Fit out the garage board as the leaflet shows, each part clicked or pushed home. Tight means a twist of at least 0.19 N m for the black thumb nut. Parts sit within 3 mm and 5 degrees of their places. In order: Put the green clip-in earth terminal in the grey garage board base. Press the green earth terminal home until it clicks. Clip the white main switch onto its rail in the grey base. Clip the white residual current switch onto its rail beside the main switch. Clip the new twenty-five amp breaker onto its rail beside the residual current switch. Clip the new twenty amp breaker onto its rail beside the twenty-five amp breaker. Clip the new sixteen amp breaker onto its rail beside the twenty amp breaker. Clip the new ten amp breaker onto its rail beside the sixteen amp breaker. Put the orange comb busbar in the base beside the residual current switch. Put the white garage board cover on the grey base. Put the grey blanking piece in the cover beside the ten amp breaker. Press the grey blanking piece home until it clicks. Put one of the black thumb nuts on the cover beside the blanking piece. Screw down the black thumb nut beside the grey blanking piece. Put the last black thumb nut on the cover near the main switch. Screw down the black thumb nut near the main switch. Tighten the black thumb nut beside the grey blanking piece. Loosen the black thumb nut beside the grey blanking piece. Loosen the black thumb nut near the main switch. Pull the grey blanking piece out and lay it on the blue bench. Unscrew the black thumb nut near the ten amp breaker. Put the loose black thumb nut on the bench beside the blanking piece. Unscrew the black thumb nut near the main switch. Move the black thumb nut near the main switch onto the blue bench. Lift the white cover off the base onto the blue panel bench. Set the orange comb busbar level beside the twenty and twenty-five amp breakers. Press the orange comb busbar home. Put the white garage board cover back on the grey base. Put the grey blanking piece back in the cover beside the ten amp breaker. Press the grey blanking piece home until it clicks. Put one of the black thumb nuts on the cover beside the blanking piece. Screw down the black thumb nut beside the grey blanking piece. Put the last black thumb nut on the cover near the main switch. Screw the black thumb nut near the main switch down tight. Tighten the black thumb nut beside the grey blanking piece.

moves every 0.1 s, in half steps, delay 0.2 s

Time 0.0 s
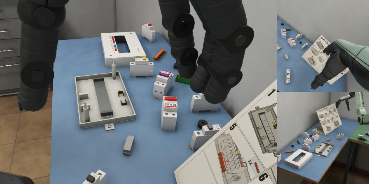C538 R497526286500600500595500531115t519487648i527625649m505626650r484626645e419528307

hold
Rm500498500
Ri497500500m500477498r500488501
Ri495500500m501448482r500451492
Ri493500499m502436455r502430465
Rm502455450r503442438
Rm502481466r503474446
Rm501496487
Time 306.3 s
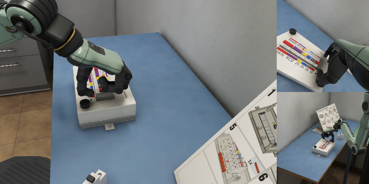C538 R480591365500600500596500527034t521519635i521593636m508552590r487549579e380562388

R500508500
R500506500
R500506500
R500506500
R500506500
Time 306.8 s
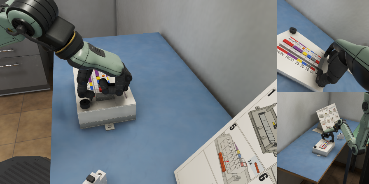C538 R481593365500600500596500527034t521519635i521593636m508552590r487549579e379562388

R500506500
R500508500
R500508500
R500508500
R500508500
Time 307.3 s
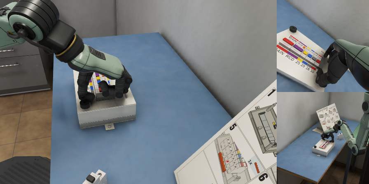C538 R481595365500600500596500527034t521519635i521593636m508552590r487549579e379562388

R499510498
R500500500
R499500498t498500500
hold
hold
Rt498499500
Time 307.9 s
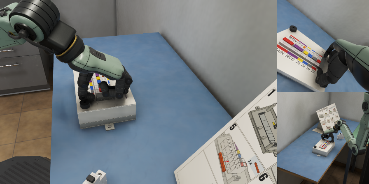C538 R481595365500600500596500527034t521520634i521593636m508552590r487549579e379562388

hold
R499500498500500500500t499501498i500499499
R499500498500506500500t499504499i500495499m500500499r500500499
R500498500500512500500t500509499i501490498m500500496r500500497
R498498501500512500500t501512498i502487497r500500496
R498498501502510499500t501509498i501492498m500500496
R500500500502506499500t501505498i501496498m500500496r500500497
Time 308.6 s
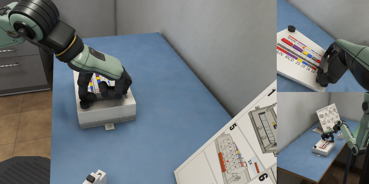C538 R480595365499600500598501521025t521525633i522586634m508552587r487549577e377562389

Rt501504498m500500496r500500497
R500498500t501503498i500497498m500500496r500500497
Rt502502498i500498498m500500496r500501497
Rt502503497i501497496m500500496r500501497
Rt502502496i501498496m500500497r500501497
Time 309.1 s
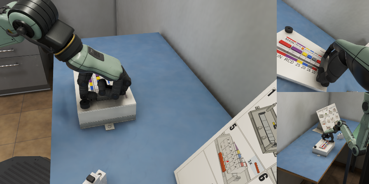C538 R480595365500600501598500517024t520526632i522586633m508552581r487549572e377562389

Rt501505497i501496498m500501498r500501498
Rt501504499i500497500m500501500r500501500
R498502501m500500503r500500502
R498506501t500503499m500500505r500499504
R500508500i500498499m500499505r500499504
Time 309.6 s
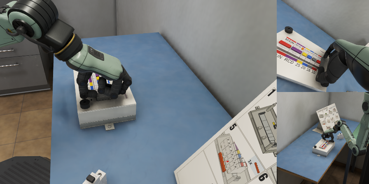C538 R480595365500600501598500517023t522527629i522585631m508553578r487551569e377562389

R500510500m500500504r500499504
R500500500m500500503
Rm500500503r500500502
Rr500500502
hold
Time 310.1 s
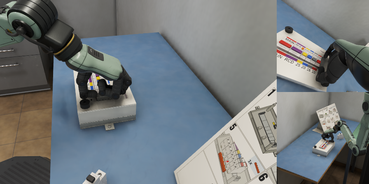C538 R480595365500600501598500517023t522527629i522585630m508553584r487549575e377562389

Rm500500501
hold
Rt500502500
Rt500501500i500499500
Rt500500499i500501500
Rt500499500
hold
Rt500498500i500502500
Rt500498500i500502500
Rt499494503i499505503m500500501r500500501
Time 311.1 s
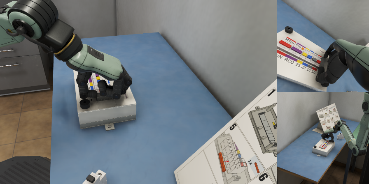C538 R480595365500600501598500517024t522526629i522587630m508552587r487549577e377562389

Rt498495505i498505505m500500502r500500502
Ri499504504m500500502
Rm500500502r500499502
R500498500
hold
R500498500t501499500
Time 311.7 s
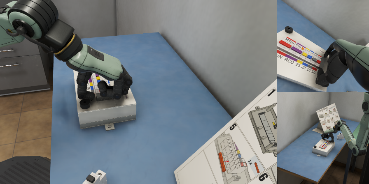C538 R480595365500600501598500517033t520520633i521593635m508552589r487548579e377562389

Rt501499500
R498498501
hold
R500500500
hold
hold
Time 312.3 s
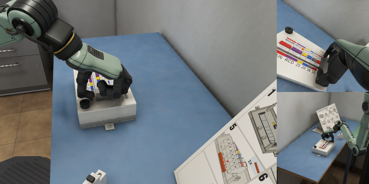C538 R480594365500600501598500517034t521520633i521593635m508552589r487548580e377562389

hold
R500502500
R500504500
R500506500
R500506500
R498504501
R498504501
R500506500
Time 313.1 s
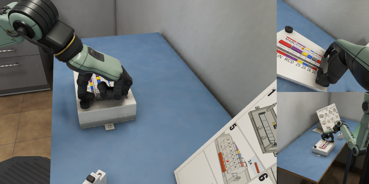C538 R480595365500600501598500517034t521520633i521593635m508552589r487548580e377562389

R500508500
R500510500
R500500500500500500500t500500501
Ri499500501
hold
hold
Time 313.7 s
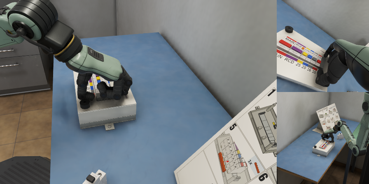C538 R480595365500600501598499517034t521519634i521593635m508552589r487548580e376562389

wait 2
R501502502498500501500t500501499i500499499
R500506503t501504495i501496495
R501508504t501505495i501495495
R500508503i501496497
R501506502t501502499i501497499
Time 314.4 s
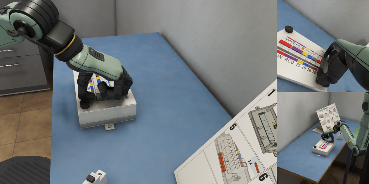C538 R480596365500600500598500517030t521522631i522590632m508552589r487548580e376562390

R500506500t500497502i501495500
Ri500498500
Rt500510499i501490497m500500498r500501498
Rt501522494i503481491m500500496r500500496
Rt503532489i506473486
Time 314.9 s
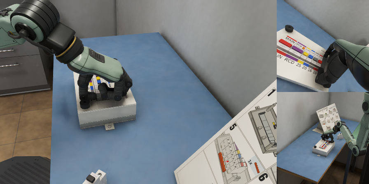C538 R481597365500600500598500517027t522523630i522586630m508552589r487548579e376562390

Rm500500496r500500496
Rt502532486i504470485m500500496r500500497
Ri499470484m500500496r500500497
R500506503500500500500m500500496r500501497
hold
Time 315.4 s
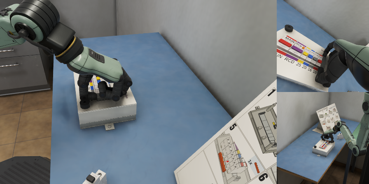C538 R480597366500600500598500518026t519524630i522586630m508552582r487548573e376562390

Rt505531487i505472486m500500496r500501497
R502502499t505526490i505475489r500501497
R502498499t504524491i504477491m500501497
R502492499t504522492i504479492r500501498
R502488499t503520492i502481492m500501499r500502499
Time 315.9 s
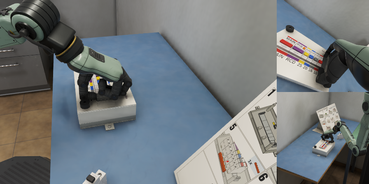C538 R481597366500600500598500518026t521524630i523586631m508553577r487550569e376562390

R502484499t503518493i502483493m500501499r500502499
R500478500t503517494i502484494
R502476499
R500482500
R498482501
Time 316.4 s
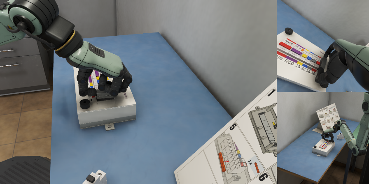C538 R481592365500600500598500517027t523524630i522586631m508554575r487552567e377562389

R498484501
R500490500
hold
hold
hold
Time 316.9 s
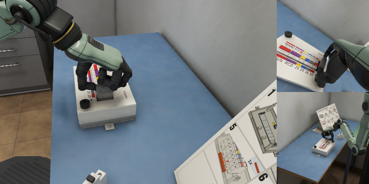C538 R481589365500600500599500517027t524524630i522586631m508554575r487552567e378562389

R511486483500496500500
R525474461502492499500
R540482435503488500500t499517494
R548504423503486500500
R545544429502488499500
R535580442502490499500
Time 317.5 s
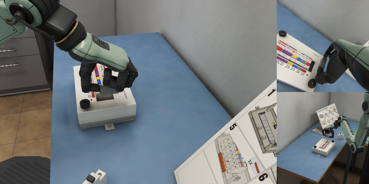C538 R487586355500600501597500524027t523524630i522586631m508554575r487552567e391559380

R522590461502492499500
R512582477
R505568491499498498500
R500550497
R500528500
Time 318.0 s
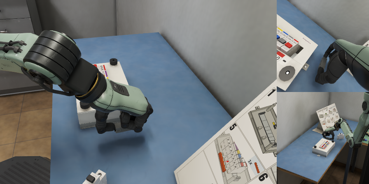C538 R494606343500600503595499531027t522524630i522586631m508554575r487552567e396557375

hold
Rt500513496i502486495r500499500
R498504501t500510497i502489496m500499502r500499501
Rt500506498i501493497
Rt500502499i500498499m500501500
